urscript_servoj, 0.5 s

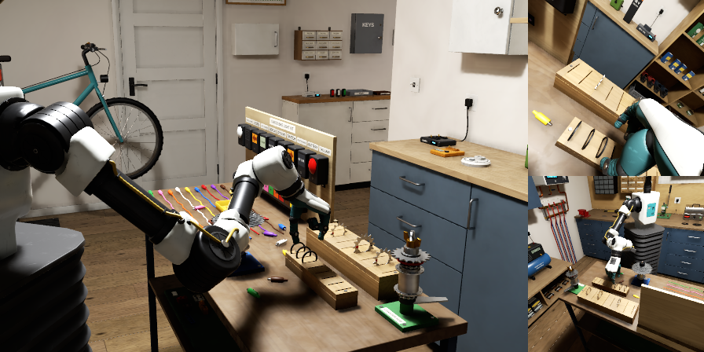R joints 14 45 99 17 -85 54, 476 -525 103, 5 3 -100, 65 -76 1, 33, tips 15 13 125, 15 80 126, 6 44 74, -10 40 66, -21 39 60. Torso joints 378. Base. Camera -752 -785 581, 93 28 -25, 29 -96 1
servoj([0.2511, 0.7806, 1.7297, 0.3048, -1.4861, 0.9362])
rq_move(167)
set_thumb([0.015, 0.013, 0.125])
set_index([0.015, 0.080, 0.126])
set_middle([0.006, 0.044, 0.074])
set_ring([-0.010, 0.040, 0.066])
set_little([-0.021, 0.039, 0.060])
set_torso([0.378])
set_base([0.000, 0.000, 0.0000])

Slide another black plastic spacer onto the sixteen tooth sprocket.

servoj([0.1977, 0.7890, 1.7022, 0.3240, -1.3952, 0.9679])
